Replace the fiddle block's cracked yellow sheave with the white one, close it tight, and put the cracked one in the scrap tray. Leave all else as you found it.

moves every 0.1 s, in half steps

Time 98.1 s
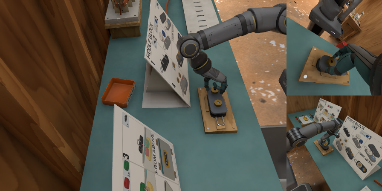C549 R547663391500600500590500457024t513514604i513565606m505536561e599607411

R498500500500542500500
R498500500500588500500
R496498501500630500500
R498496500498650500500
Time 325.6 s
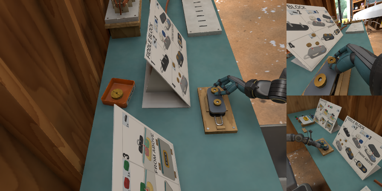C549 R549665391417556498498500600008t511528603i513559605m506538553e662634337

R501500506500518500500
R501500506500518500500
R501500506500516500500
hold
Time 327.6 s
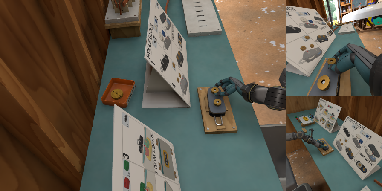C549 R549665391418556513516501599011t510525603i513559605m506538553e659645337

Ri501503500
R499500504t500501499i500503500
Rt500500499i500503500
Rt501490500i500507500m500499503
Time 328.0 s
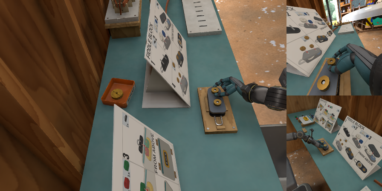C549 R549665391418556514517500599015t510523603i513562605m506538553e659645337

Rt502488501i500505500m500500505
Rt503488501i500502500
Rt502496501i500499500m499500505
Rt501501501m499499504
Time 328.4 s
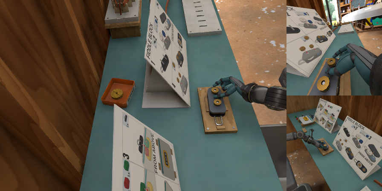C549 R549665392418556514517500599027t513512604i513566605m505538559e659645337

Rm500499504
hold
hold
R498478500500496500500
R499460496500488500500
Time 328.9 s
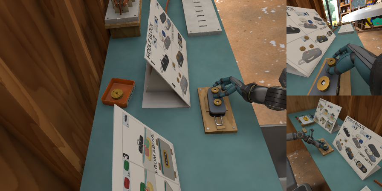C549 R549665392418556514517500599024t513514605i513565605m506537562e659645337

R498456486500466500500
R498470478500448500500
R498484476500442500500e535374514
R498494478500448500500e522366523
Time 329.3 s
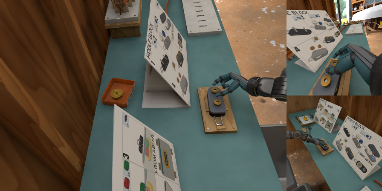C549 R548659388417556495495500600024t513514605i513565605m506537562e664631338

R499498482500456500500
R500498485500460500500
R501500487502460500500e458282620
R498500486500458500500e443294647
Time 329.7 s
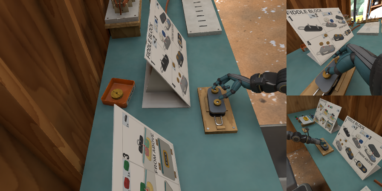C549 R549659384421557477472500596024t513514605i513565605m506537562e663604347

R497500480500456502500
R494504475499452502500
R495512472498450500500
R494520477496454501500
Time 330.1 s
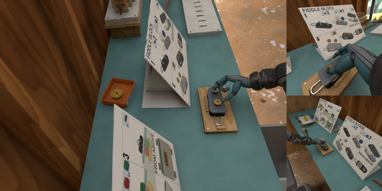C549 R548660381429557459450499586024t513514605i513565605m506537562e652582369

R496528483496468501500
R498528490
hold
R500512500
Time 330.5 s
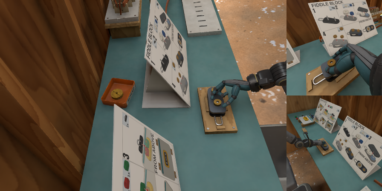C549 R548664378435556449438500579024t513514605i513565605m506537562e645580376

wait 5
Rm499500501
R500500502
hold
hold
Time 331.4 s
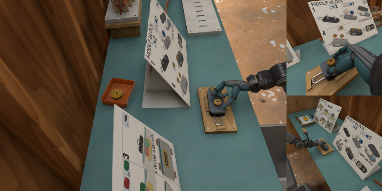C549 R548665378435556449438500579024t513514605i513565605m505537563e645580376

R500500502500502500500
R500502502500504500500
hold
R499502502
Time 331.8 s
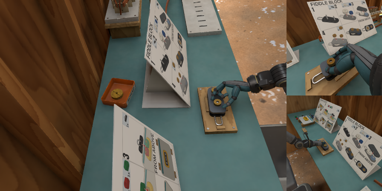C549 R548665378434556450439500580024t513514605i513565605m505537563e645580375

Rm501500500
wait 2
Rt500505500i500496500
Rt500510500i500490500
Rt500512500i500488500
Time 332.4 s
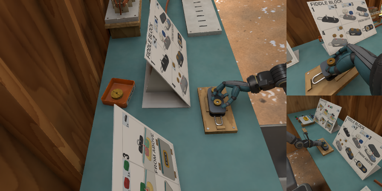C549 R548665378434556450440500580019t513518605i513561605m505536562e645580374

Rt500506499i500493499
Rt501518494i502482494m500500499
Rt504536482i506465481m500500497
Rt508547467i510455466
